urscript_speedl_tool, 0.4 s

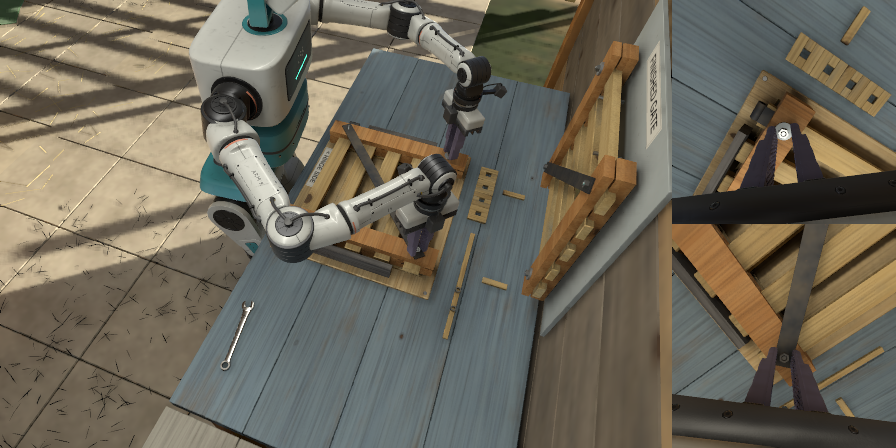R 195 937 607, 0 100 0, 91 0 42, 21. L 320 936 923, -1 100 0, 32 0 -95, 21. Base. Camera 1023, 0 81 58, 100 0 0

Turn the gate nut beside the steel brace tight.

speedl(in_tool([0.000, 0.000, 0.000, -0.01, 0.01, -2.02]), a=5) # right
rq_move(214) # right
speedl(in_tool([-0.001, 0.000, 0.000, -0.01, 0.01, -2.02]), a=5) # left
rq_move(214) # left
set_base([0.000, 0.000, 0.000])
